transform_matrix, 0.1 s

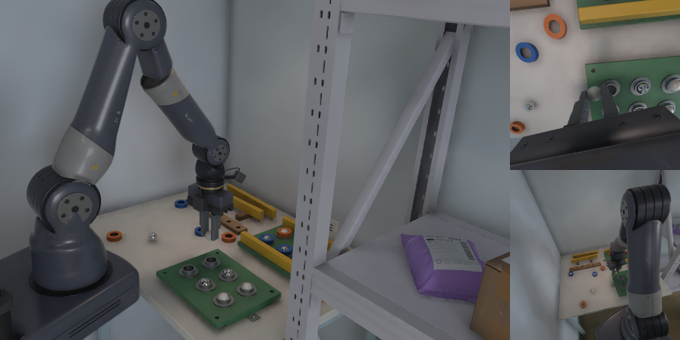R 386 -115 888, 1 0 -100, -11 -99 -1, 23. Base. Camera -501 -753 1481, 81 47 -36, 52 -85 5
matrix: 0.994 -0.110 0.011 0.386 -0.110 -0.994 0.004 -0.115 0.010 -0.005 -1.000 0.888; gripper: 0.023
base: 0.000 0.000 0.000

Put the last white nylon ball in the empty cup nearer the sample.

matrix: 0.968 -0.252 0.001 0.361 -0.252 -0.968 -0.005 -0.137 0.002 0.004 -1.000 0.874; gripper: 0.000
